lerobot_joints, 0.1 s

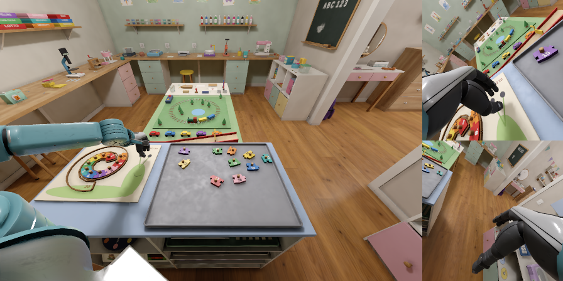R joints 87 122 -43 122 111 -78 8, 311 -481 352, 0 0 -100, 100 0 0, 96, tips 15 -12 123, 21 106 124, 4 106 125. L joints 95 98 -105 117 42 -55 74, 422 530 70, 0 2 -100, -81 -58 -1, 23, tips 15 -28 124, 24 -66 126, 7 -66 125. Torso joints 228. Base. Head 29 41. Camera 175 42 530, 66 37 -65, 49 -87 0
{"right_j1.pos": 87.4, "right_j2.pos": 121.9, "right_j3.pos": -43.4, "right_j4.pos": 121.5, "right_j5.pos": 111.2, "right_j6.pos": -77.8, "right_j7.pos": 7.9, "right_grip.pos": 100, "right_thumb_x.pos": 15.0, "right_thumb_y.pos": -12.0, "right_thumb_z.pos": 123.1, "right_index_x.pos": 21.2, "right_index_y.pos": 105.6, "right_index_z.pos": 124.2, "right_middle_x.pos": 4.0, "right_middle_y.pos": 106.3, "right_middle_z.pos": 125.3, "left_j1.pos": 94.7, "left_j2.pos": 98.5, "left_j3.pos": -104.7, "left_j4.pos": 117.4, "left_j5.pos": 42.0, "left_j6.pos": -54.8, "left_j7.pos": 74.3, "left_grip.pos": 24, "left_thumb_x.pos": 14.9, "left_thumb_y.pos": -27.8, "left_thumb_z.pos": 124.0, "left_index_x.pos": 23.8, "left_index_y.pos": -65.9, "left_index_z.pos": 125.6, "left_middle_x.pos": 6.7, "left_middle_y.pos": -65.9, "left_middle_z.pos": 125.5, "t1.pos": 227.7, "forward.pos": 0.0, "left.pos": 0.0, "turn_left.pos": 0.0, "pan.pos": 29.5, "tilt.pos": 40.7}

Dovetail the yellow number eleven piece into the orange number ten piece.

{"right_j1.pos": 87.4, "right_j2.pos": 121.9, "right_j3.pos": -43.5, "right_j4.pos": 121.5, "right_j5.pos": 111.2, "right_j6.pos": -77.7, "right_j7.pos": 7.8, "right_grip.pos": 100, "right_thumb_x.pos": 15.0, "right_thumb_y.pos": -12.0, "right_thumb_z.pos": 123.1, "right_index_x.pos": 21.2, "right_index_y.pos": 105.6, "right_index_z.pos": 124.3, "right_middle_x.pos": 4.0, "right_middle_y.pos": 106.3, "right_middle_z.pos": 125.3, "left_j1.pos": 93.6, "left_j2.pos": 91.9, "left_j3.pos": -103.6, "left_j4.pos": 121.1, "left_j5.pos": 39.8, "left_j6.pos": -58.2, "left_j7.pos": 78.2, "left_grip.pos": 25, "left_thumb_x.pos": 14.8, "left_thumb_y.pos": -28.0, "left_thumb_z.pos": 124.0, "left_index_x.pos": 23.8, "left_index_y.pos": -66.0, "left_index_z.pos": 125.6, "left_middle_x.pos": 6.7, "left_middle_y.pos": -66.0, "left_middle_z.pos": 125.5, "t1.pos": 227.7, "forward.pos": -0.1, "left.pos": 0.2, "turn_left.pos": 0.0, "pan.pos": 29.4, "tilt.pos": 40.7}
